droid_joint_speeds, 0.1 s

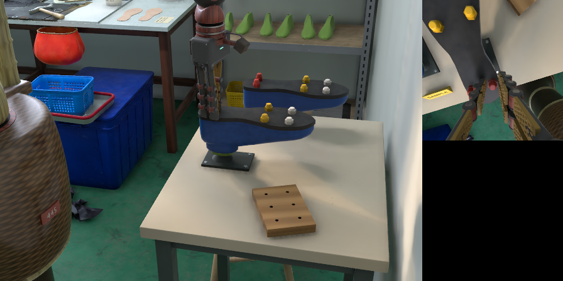R joints -40 12 35 96 0 37 -133, 436 339 155, 0 1 -100, -13 -99 -1, 23. Torso joints 263. Camera 907 -718 697, -36 80 -48, 92 40 -3

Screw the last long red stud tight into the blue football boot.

[-0.02, 0.08, -0.10, 0.03, -0.04, 0.03, 0.08, 1.00, 0.000]
